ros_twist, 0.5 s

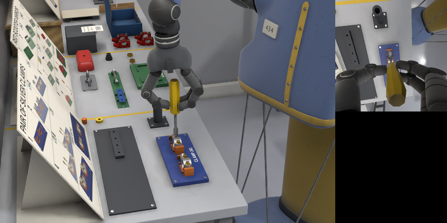R 541 -13 130, -6 4 -100, -82 57 8, 18, tips 0 -20 158, 15 20 159, -15 20 160. Base. Camera 1288 977 813, -52 -70 -49, -80 60 -2

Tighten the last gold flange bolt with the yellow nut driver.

twist: {linear: {x: -0.003, y: -0.001, z: 0.000}, angular: {x: 0.00, y: 0.02, z: -1.76}}
gripper: {position: 0.003}
thumb: {thumb_x: 0.000, thumb_y: 0.000, thumb_z: 0.000}
index: {index_x: 0.000, index_y: 0.000, index_z: 0.000}
middle: {middle_x: 0.000, middle_y: 0.000, middle_z: 0.000}
cmd_vel: {linear: {x: 0.000, y: 0.000}, angular: {z: 0.000}}
